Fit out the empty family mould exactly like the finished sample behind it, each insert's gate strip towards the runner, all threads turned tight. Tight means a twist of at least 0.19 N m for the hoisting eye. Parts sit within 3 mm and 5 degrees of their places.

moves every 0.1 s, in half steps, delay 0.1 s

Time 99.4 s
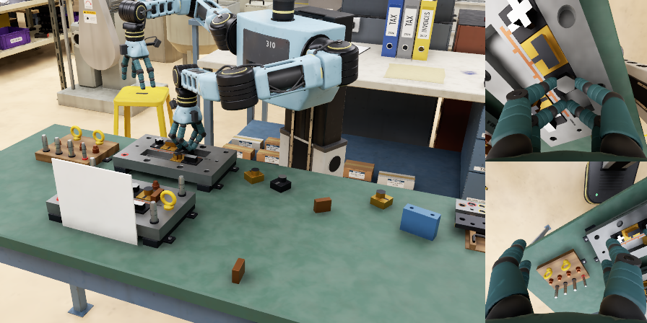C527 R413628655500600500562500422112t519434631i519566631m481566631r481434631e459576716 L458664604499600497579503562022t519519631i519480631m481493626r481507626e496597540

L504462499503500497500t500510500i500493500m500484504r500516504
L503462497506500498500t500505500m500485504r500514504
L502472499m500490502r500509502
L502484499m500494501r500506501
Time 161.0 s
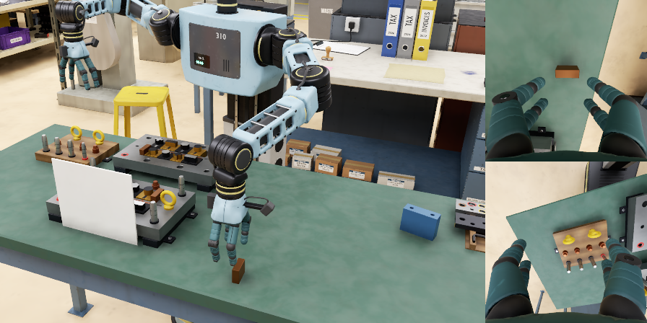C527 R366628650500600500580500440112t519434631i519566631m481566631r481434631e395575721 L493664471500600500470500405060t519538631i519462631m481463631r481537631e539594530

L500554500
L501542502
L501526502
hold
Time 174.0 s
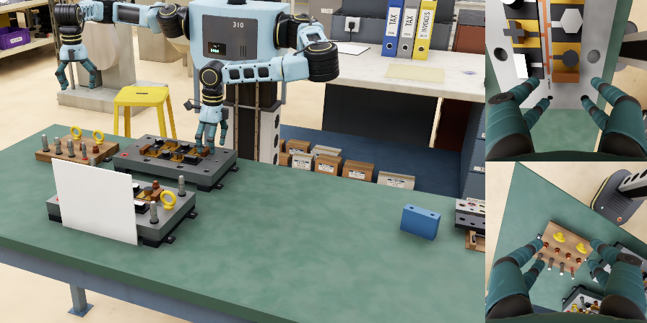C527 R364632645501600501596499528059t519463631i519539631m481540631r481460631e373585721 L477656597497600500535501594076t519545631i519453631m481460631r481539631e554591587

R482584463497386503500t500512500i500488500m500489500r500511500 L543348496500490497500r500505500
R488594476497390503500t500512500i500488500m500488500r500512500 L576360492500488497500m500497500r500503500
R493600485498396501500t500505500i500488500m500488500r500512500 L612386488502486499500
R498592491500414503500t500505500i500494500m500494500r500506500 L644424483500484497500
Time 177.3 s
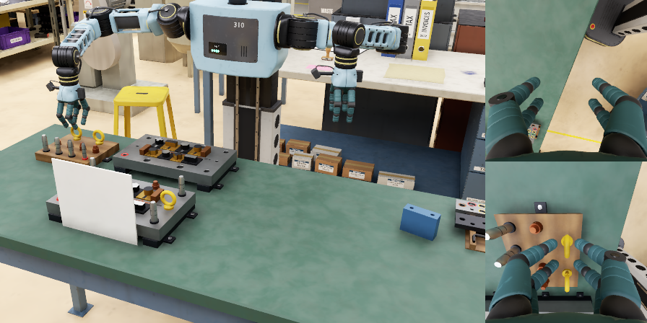C527 R361662640500600500537500593024t519480631i519520631m481520631r481480631e372593714 L569629584500600500505500600074t518545631i519455631m481455632r481544631e616589642

R501538504
R501522502
hold
R501504502
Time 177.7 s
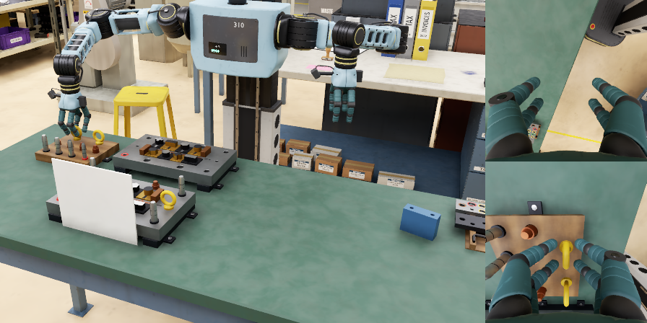C527 R361668640500600500537500593024t519480631i519520631m481520631r481480631e372594714 L569629584500600500505500600074t518545631i519455631m481455632r481544631e616589642

hold
hold
hold
Rt500505500i500495500m500495500r500505500
hold
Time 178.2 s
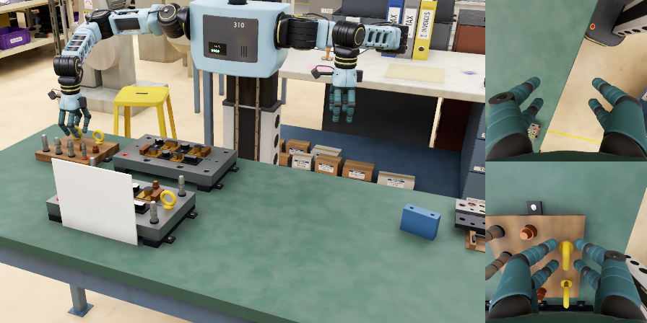C527 R361668640500600500537500593024t519480631i519520631m481520631r481480631e372594714 L569629584500600500505500600074t518545631i519455631m481455632r481544631e616589642

Rt500505500i500495500m500495500r500505500
Rt500505500i500495500m500495500r500505500
Rt500505500i500495500m500495500r500505500
Rt500506497i500490496m500490496r500510496
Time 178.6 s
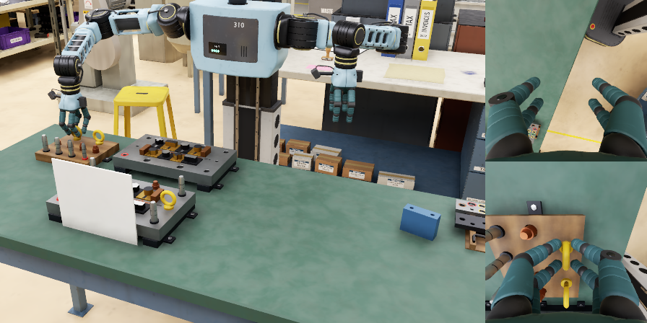C527 R361668640500600500537500593011t519487631i519514631m481514631r481486631e372594714 L569629584500600500505500600074t518545631i519455631m481455632r481544631e616589642

Rt500502500i500497500m500498500r500502500
Rt500504499i500494498m500494498r500506498
Rt500507497i500489495m500489495r500511495
Rt500512494i500483491m500482491r500518491
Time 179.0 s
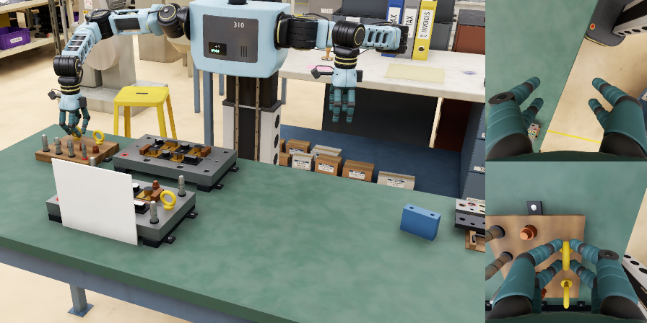C527 R361668640500600500537500593006t519489631i519511631m481511631r481489631e372594714 L569629584500600500505500600074t518545631i519455631m481455632r481544631e616589642

R501496502t500509496i500485493m500485493r500515493
R501494502i500487494m500487494r500513494
R501482502500498500500t500509496i500485493m500485493r500515493
R501464502500496500500
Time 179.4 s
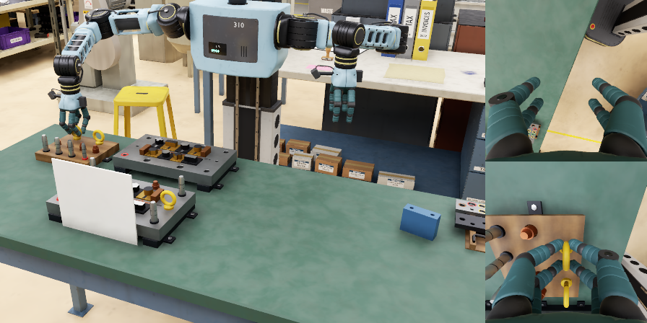C527 R361668640500600500537500593004t519490630i519511630m481510630r481490630e372594714 L569629584500600500505500600074t518545631i519455631m481455632r481544631e616589642

R510438500500486500500
R525408492500470500500
R550400482500454500500
R580410468500438500500
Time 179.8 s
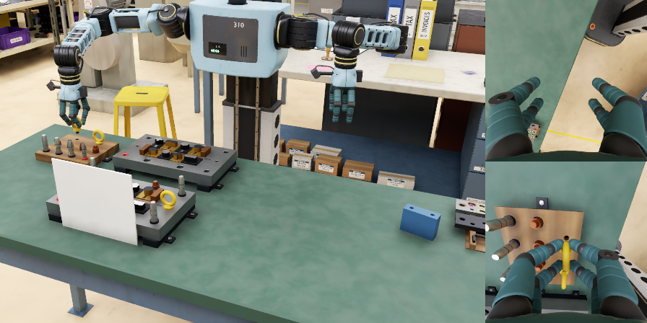C527 R363658639500600500528501596004t519490630i519511630m481510630r481490630e372592715 L569629584500600500505500600074t518545631i519455631m481455632r481544631e616589642

R605436458500428500500
R620462450500420500500e493524441
R626482448500416500500
R624492449500412500500
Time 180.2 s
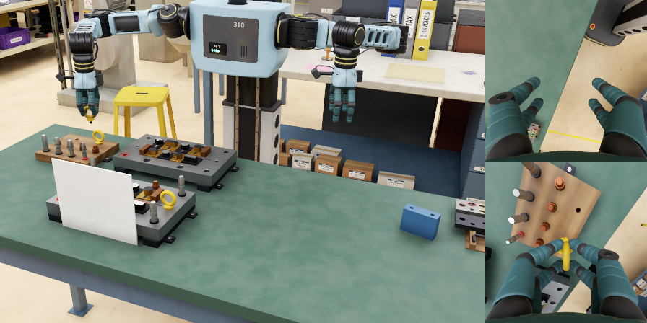C527 R379648632499600499489501599004t519490630i519511630m481510630r481490630e371594710 L569629584500600500505500600074t518545631i519455631m481455632r481544631e616589642

R621496449500410500500
R620496450500408500500
R618498452500406500500
R617498453500406500500
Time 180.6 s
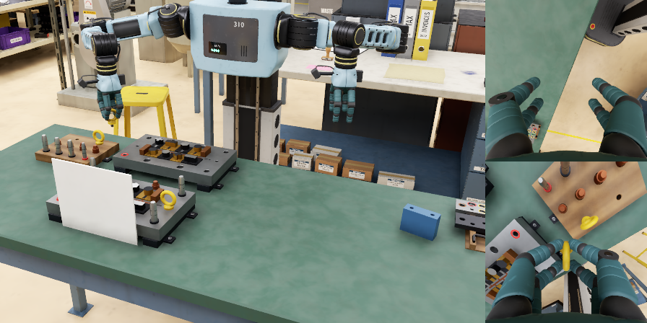C527 R398647624499600499443500582004t519490630i519511630m481510630r481490630e371600697 L569629584500600500505500600074t518545631i519455631m481455632r481544631e616589642

R617498453500406500500
R615498454500404500500
R614498453499404498500
R614498453499404498500
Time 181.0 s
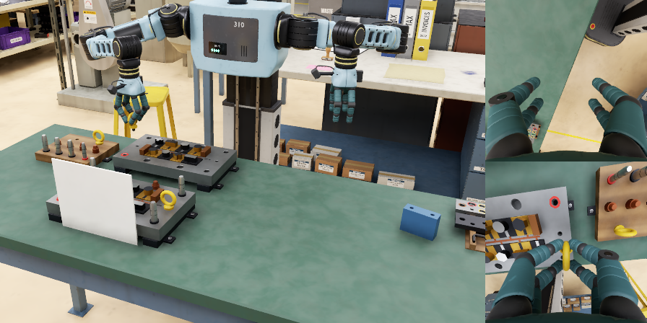C527 R417647616499600500409499542004t519490630i519511630m481510630r481490630e375605681 L569629584500600500505500600074t518545631i519455631m481455632r481544631e616589643

R615498454500404500500
R615498454500406500500
R617498453500406500500e563494404
R618498452499406498500e566476407
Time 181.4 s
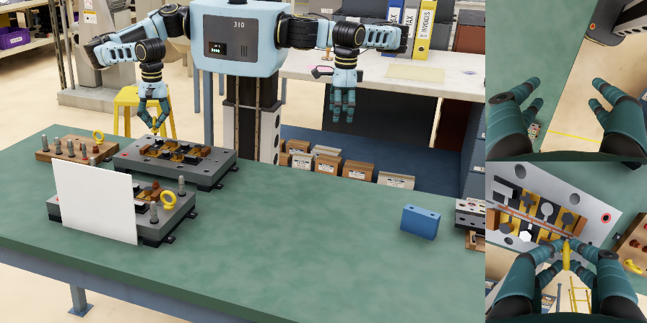C527 R435647608499600500401499490004t519490630i519511630m481510630r481490630e383608664 L569629584500600500505500600074t518545631i519455631m481455632r481544631e616589643

R618498452499408498500e571468410
R620498450497412500500
R623498451497414500500
R626500448499418498500
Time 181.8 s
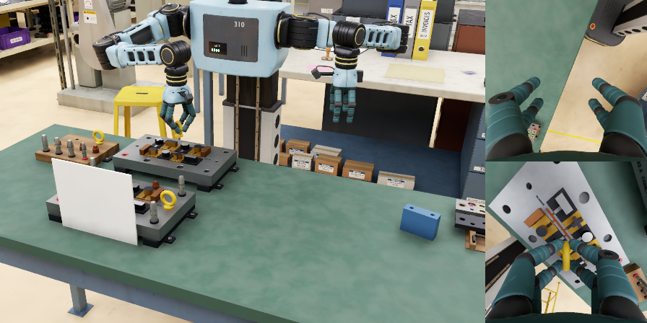C527 R454647599499600500418500442004t519490630i519511630m481510630r481490630e394604649 L569629584500600500505500600074t518545631i519455631m481455632r481544631e616589643

R626510448499422498500
R623526451499430498500
R600538461497444500500
R568546472496458498500
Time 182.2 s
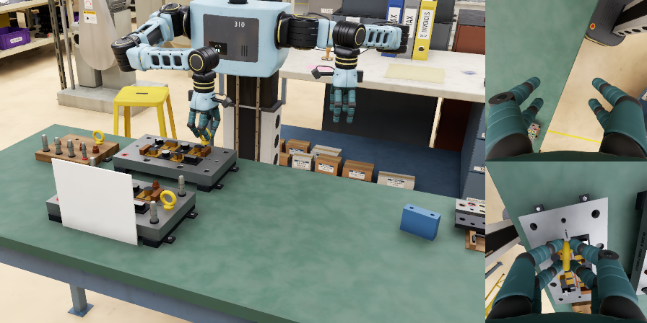C527 R474650591499600501450500414004t519490630i519511630m481510630r481490630e412602638 L569629584500600500505500600074t518545631i519455631m481455632r481544631e616589643

R535540486496474498500
R513526494
hold
hold
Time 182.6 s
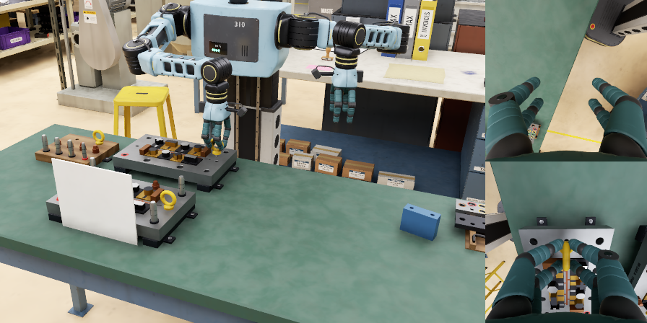C527 R481656588499600500463499407004t519490630i519511630m481510630r481490630e420603635 L569629584500600500505500600074t518545631i519455631m481455632r481544631e616589643

hold
hold
hold
hold
hold
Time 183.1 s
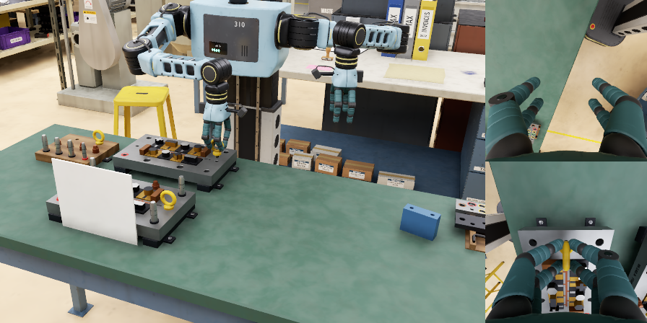C527 R481656587500600499463499407004t519490630i519511630m481510630r481490630e420603635 L569629584500600500505500600074t518545631i519455631m481455632r481544631e616589643

R497498505
hold
hold
hold
R498500501
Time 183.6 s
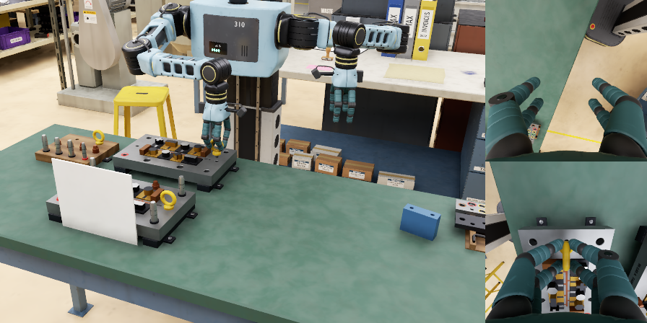C527 R481656588500600499463499407004t519490630i519511630m481510630r481490630e420603635 L569629584500600500505500600074t518545631i519455631m481455632r481544631e616589643

R498504501
R498508501501500502500
R498512501
R498510501501498502500
R498508501
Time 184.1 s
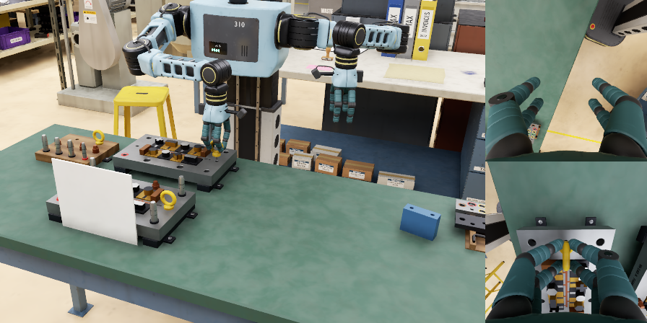C527 R481657588499600500463499407004t519490630i519511630m481510630r481490630e420604635 L569629584500600500505500600074t518545631i519455631m481455632r481544631e616589643

R500506503
R500508503500500500500
R500508503
R498508501
